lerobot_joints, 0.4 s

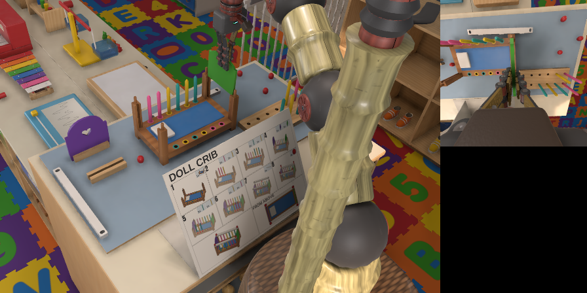R joints 18 43 13 57 1 66 -23, 761 -232 252, 1 1 -100, 9 -100 -1, 6. Torso joints 231. Base. Camera -199 460 1037, 58 -42 -70, -54 -84 5
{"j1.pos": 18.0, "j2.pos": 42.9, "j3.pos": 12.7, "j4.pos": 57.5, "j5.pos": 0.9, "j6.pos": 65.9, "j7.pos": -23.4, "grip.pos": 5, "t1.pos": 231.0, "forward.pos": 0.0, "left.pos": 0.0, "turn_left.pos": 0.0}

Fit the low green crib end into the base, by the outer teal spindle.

{"j1.pos": 17.4, "j2.pos": 42.7, "j3.pos": 12.9, "j4.pos": 57.8, "j5.pos": 0.1, "j6.pos": 65.5, "j7.pos": -22.7, "grip.pos": 0, "t1.pos": 231.1, "forward.pos": 0.0, "left.pos": 0.0, "turn_left.pos": 0.0}
